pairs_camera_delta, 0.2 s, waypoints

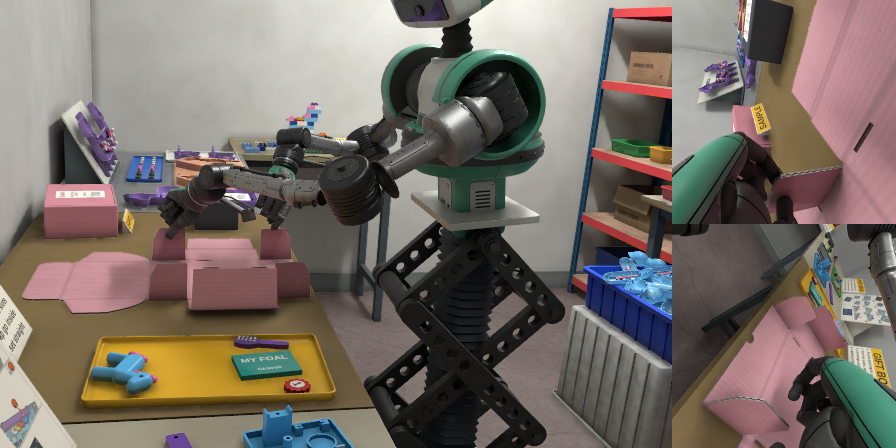R -146 10 1597, -42 89 16, 18 25 -95, 28, tips 16 17 106, 16 76 107, 6 44 74, -10 40 66, -21 39 59. L -369 29 1559, -68 73 9, 16 27 -95, 0, tips 18 -37 106, 19 -51 108, 7 -45 63, -10 -43 56, -22 -42 51. Base. Camera 495, 6 -97 -25

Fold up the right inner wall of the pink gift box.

R: position x=-21 y=-28 z=+26 rotation rx=-2.1 ry=-0.2 rz=-3.6 thumb thumb_x=+0 thumb_y=+0 thumb_z=+0 index index_x=+1 index_y=+0 index_z=+0 middle middle_x=+0 middle_y=+0 middle_z=+0 ring ring_x=+0 ring_y=+0 ring_z=+0 little little_x=+1 little_y=+0 little_z=+0 | L: position x=+0 y=+1 z=+1 rotation rx=-0.1 ry=+0.1 rz=+0.0 thumb thumb_x=+2 thumb_y=-15 thumb_z=-9 index index_x=+3 index_y=+15 index_z=-11 middle middle_x=+0 middle_y=+0 middle_z=+0 ring ring_x=+0 ring_y=+0 ring_z=+0 little little_x=+1 little_y=+1 little_z=+1 | base forward=+0 left=+0 turn_left=+0.0
